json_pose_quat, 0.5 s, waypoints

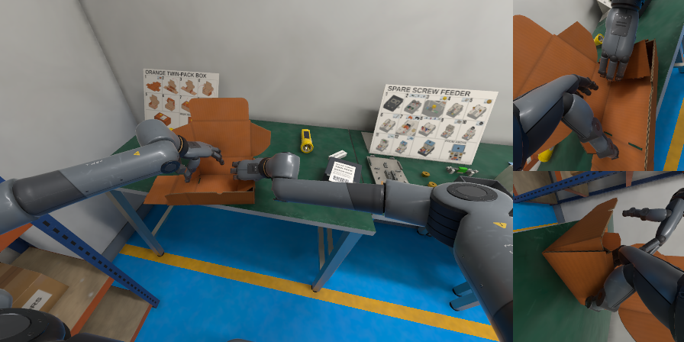R 635 127 851, 66 16 -74, -16 98 6, 54, tips 17 11 124, 27 82 125, 6 82 125, -16 82 121. L 583 268 906, 13 12 -98, -81 59 -4, 96, tips 17 19 118, 30 -113 120, 6 -114 121, -19 -114 117. Base. Head 9 43. Camera 132 13 1353, 72 12 -68, 16 -99 0
{"right": {"position": [0.635, 0.127, 0.851], "rotation": [0.357, -0.066, 0.930, 0.059], "gripper": 0.054, "thumb": [0.017, 0.011, 0.124], "index": [0.027, 0.082, 0.125], "middle": [0.006, 0.082, 0.125], "ring": [-0.016, 0.082, 0.121]}, "left": {"position": [0.583, 0.268, 0.906], "rotation": [0.087, -0.453, 0.887, 0.023], "gripper": 0.096, "thumb": [0.017, 0.019, 0.118], "index": [0.030, -0.113, 0.120], "middle": [0.006, -0.114, 0.121], "ring": [-0.019, -0.114, 0.117]}, "base": [0.000, 0.000, 0.000], "head": [0.159, 0.750]}

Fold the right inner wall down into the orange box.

{"right": {"position": [0.636, 0.126, 0.849], "rotation": [0.357, -0.065, 0.930, 0.054], "gripper": 0.039, "thumb": [0.017, 0.013, 0.124], "index": [0.026, 0.076, 0.125], "middle": [0.006, 0.081, 0.125], "ring": [-0.015, 0.081, 0.121]}, "left": {"position": [0.572, 0.281, 0.931], "rotation": [0.054, -0.503, 0.862, -0.012], "thumb": [0.017, 0.025, 0.115], "index": [0.030, -0.118, 0.116], "middle": [0.006, -0.119, 0.117], "ring": [-0.019, -0.119, 0.113]}, "head": [0.162, 0.749]}
